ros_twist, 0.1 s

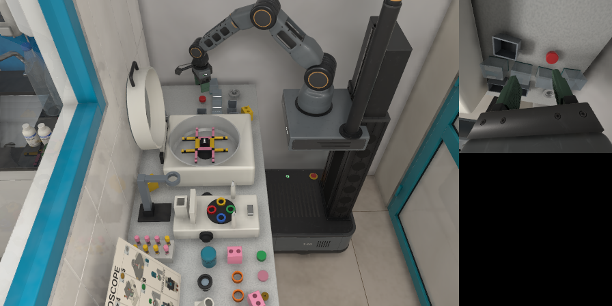R 539 -153 139, 0 3 -100, 43 -90 -3, 56. Base. Camera 417 1229 1228, 0 -67 -75, -100 0 0

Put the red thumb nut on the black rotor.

twist: {linear: {x: 0.010, y: -0.114, z: -0.169}, angular: {x: -0.08, y: 0.02, z: -0.41}}
gripper: {position: 0.056}
cmd_vel: {linear: {x: 0.000, y: 0.000}, angular: {z: 0.00}}
